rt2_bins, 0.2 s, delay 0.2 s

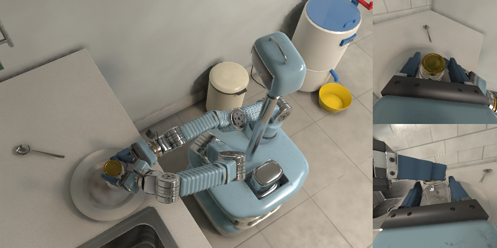R 17 615 995, -5 99 10, 100 5 0, 67. L 12 632 1030, 81 45 -37, 49 -87 1, 70. Camera -508 706 2098, 43 -29 -85, -53 -85 2

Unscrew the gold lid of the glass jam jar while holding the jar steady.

0 128 128 128 128 128 128 102 128 128 128 128 129 105 130
